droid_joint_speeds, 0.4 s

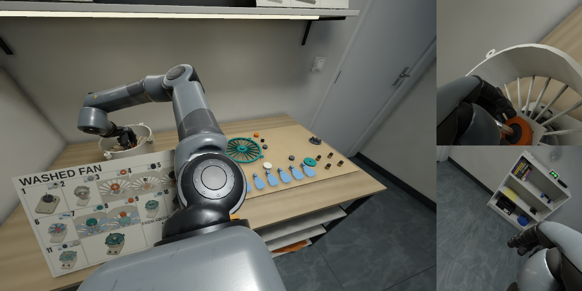R joints -66 102 84 144 84 -67 57, 436 -268 267, -1 0 -100, 100 1 -1, 96, tips 17 -13 122, 29 106 123, 6 107 125, -18 107 121. L joints 86 104 115 79 -73 -69 -87, -201 692 112, 1 0 -100, -10 -100 0, 40, tips 17 -17 123, 26 -74 125, 6 -72 124, -13 -41 66. Torso joints 586. Base. Head 76 40. Camera 71 83 552, 19 75 -64, 97 -24 0

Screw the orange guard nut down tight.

[0.00, 0.00, 0.00, -0.01, 0.00, 0.00, 0.00, 0.00, 0.000, 0.000, 0.000, 0.000, 0.000, 0.000, 0.000, 0.000, 0.000, 0.000, 0.000, 0.000, 0.32, 0.74, 0.11, -1.15, -0.74, -0.75, -0.96, 0.75, -0.001, 0.015, 0.004, 0.000, -0.003, 0.001, 0.000, -0.004, 0.002, 0.000, 0.000, 0.002, 0.000, 0.000, 0.000, 0.000, 0.00, 0.00]
